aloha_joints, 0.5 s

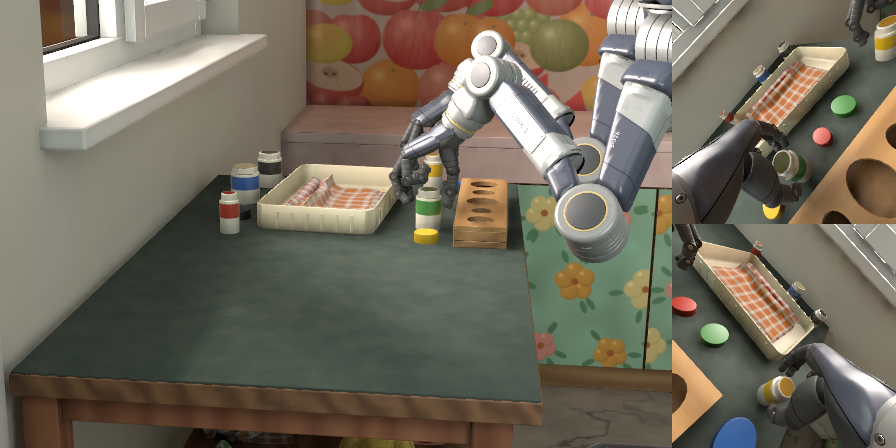R joints -50 37 68 118 -12 -100 -43, 457 -188 833, 0 0 -100, 97 24 0, 52, tips 15 14 124, 24 80 125, 6 81 125, -10 40 66, -22 39 59. L joints 43 40 -70 117 28 -90 26, 450 100 833, 0 0 -100, -94 34 0, 56, tips 15 -11 124, 24 -82 125, 6 -82 125, -10 -41 66, -21 -39 59. Torso joints 481. Base. Camera 368 1914 1278, 12 -96 -26, -99 -13 0
[0.745, 0.695, -1.220, 2.042, 0.480, -1.576, 0.452, 0.58, 0.015, -0.011, 0.124, 0.024, -0.082, 0.125, 0.006, -0.082, 0.125, -0.010, -0.041, 0.066, -0.021, -0.039, 0.059, -0.868, 0.640, 1.179, 2.058, -0.213, -1.748, -0.748, 0.54, 0.015, 0.014, 0.124, 0.024, 0.080, 0.125, 0.006, 0.081, 0.125, -0.010, 0.040, 0.066, -0.022, 0.039, 0.059, 0.481, 0.000, 0.000, 0.000]

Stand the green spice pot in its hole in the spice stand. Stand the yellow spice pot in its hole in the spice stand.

[0.750, 0.689, -1.224, 2.041, 0.475, -1.571, 0.449, 0.49, 0.015, -0.017, 0.124, 0.024, -0.077, 0.125, 0.006, -0.078, 0.125, -0.010, -0.041, 0.065, -0.021, -0.039, 0.059, -0.872, 0.634, 1.184, 2.057, -0.208, -1.742, -0.746, 0.44, 0.015, 0.019, 0.124, 0.024, 0.075, 0.125, 0.006, 0.076, 0.125, -0.010, 0.041, 0.066, -0.021, 0.039, 0.059, 0.481, 0.000, 0.000, 0.000]
